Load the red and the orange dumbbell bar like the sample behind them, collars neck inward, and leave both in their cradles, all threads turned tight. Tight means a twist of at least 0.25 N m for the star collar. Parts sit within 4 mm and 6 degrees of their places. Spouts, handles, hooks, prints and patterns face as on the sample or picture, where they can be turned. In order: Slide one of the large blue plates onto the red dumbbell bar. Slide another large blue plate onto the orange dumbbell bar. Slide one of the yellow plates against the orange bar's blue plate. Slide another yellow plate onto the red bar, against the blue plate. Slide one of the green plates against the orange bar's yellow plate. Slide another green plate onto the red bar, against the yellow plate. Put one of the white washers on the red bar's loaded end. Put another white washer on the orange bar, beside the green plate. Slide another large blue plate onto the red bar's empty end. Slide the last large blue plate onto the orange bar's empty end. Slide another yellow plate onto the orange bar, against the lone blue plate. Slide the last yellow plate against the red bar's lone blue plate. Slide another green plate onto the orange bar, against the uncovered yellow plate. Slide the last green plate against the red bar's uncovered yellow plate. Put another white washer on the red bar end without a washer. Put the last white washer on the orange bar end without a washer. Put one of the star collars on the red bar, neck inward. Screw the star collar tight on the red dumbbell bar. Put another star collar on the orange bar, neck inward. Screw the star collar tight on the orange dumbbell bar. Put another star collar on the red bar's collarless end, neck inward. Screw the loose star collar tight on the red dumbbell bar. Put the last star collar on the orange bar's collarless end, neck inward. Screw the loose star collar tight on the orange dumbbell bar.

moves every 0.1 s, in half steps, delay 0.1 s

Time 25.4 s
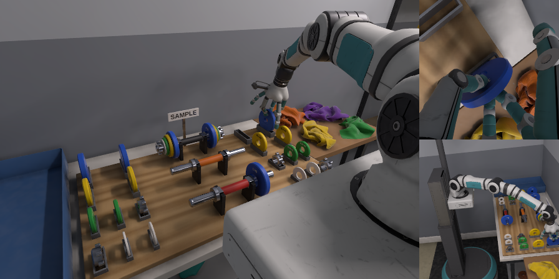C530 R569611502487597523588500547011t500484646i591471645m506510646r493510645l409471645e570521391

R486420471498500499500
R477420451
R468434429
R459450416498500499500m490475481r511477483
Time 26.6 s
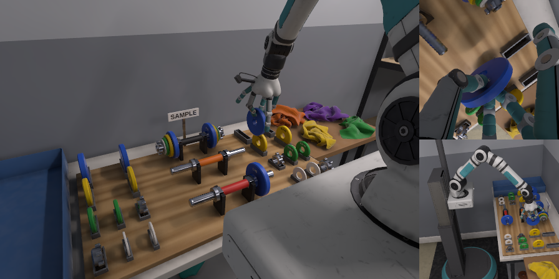C530 R545593453490597520588500547011t500483646i591471645m506510646r493510646l409471645e559468364

R467558431498500499500
R479570452
R490564472
R497546489
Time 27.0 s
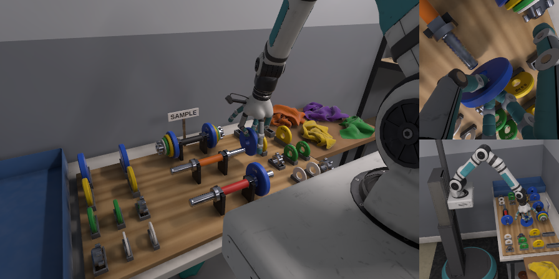C530 R538607440490598519588500547010t500483646i591471645m506509645r493509645l409471645e555468363

R501520496
Rm491475481r509477483
hold
hold
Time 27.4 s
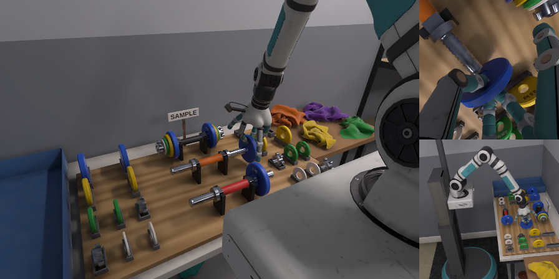C530 R538612440490598519588500547010t500483646i591471645m506509645r493509645l409471645e554471367

hold
hold
Rt499529478m492475481
R503498499
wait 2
